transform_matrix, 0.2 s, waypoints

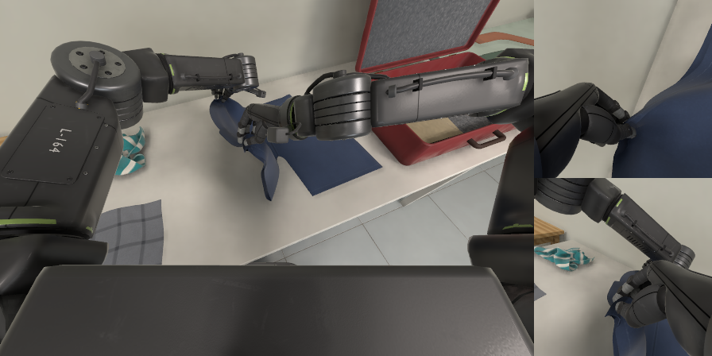R 375 42 1016, -9 46 -88, 86 48 17, 0, tips 11 40 101, 19 49 106, 3 49 106, -11 43 102, -24 43 92. L 682 153 889, 2 49 -87, -97 -19 -14, 0, tips 14 -34 105, 18 -47 107, 4 -45 106, -10 -39 103, -24 -40 92. Base. Head 0 60. Camera 121 -1 1313, 50 0 -87, 0 -100 0
right matrix: -0.505 0.859 -0.086 0.375 0.744 0.483 0.461 0.042 0.438 0.169 -0.883 1.016; gripper: 0.000; thumb: 0.011 0.040 0.101; index: 0.019 0.049 0.106; middle: 0.003 0.049 0.106; ring: -0.011 0.043 0.102; little: -0.024 0.043 0.092
left matrix: 0.234 -0.972 0.024 0.682 -0.848 -0.192 0.494 0.153 -0.476 -0.137 -0.869 0.889; gripper: 0.000; thumb: 0.014 -0.034 0.105; index: 0.018 -0.047 0.107; middle: 0.004 -0.045 0.106; ring: -0.010 -0.039 0.103; little: -0.024 -0.040 0.092
base: 0.000 0.000 0.000
head: 0.002 1.048

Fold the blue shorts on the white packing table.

right matrix: -0.506 0.857 -0.095 0.380 0.728 0.484 0.485 0.029 0.462 0.176 -0.869 1.023; thumb: 0.018 0.067 0.082; index: 0.017 0.025 0.093; middle: 0.004 0.036 0.099; ring: -0.011 0.042 0.102
left matrix: 0.236 -0.971 0.026 0.684 -0.837 -0.189 0.514 0.148 -0.494 -0.143 -0.857 0.892; thumb: 0.020 -0.076 0.077; index: 0.016 -0.021 0.093; middle: 0.004 -0.032 0.099; ring: -0.010 -0.039 0.102
head: 0.000 1.048
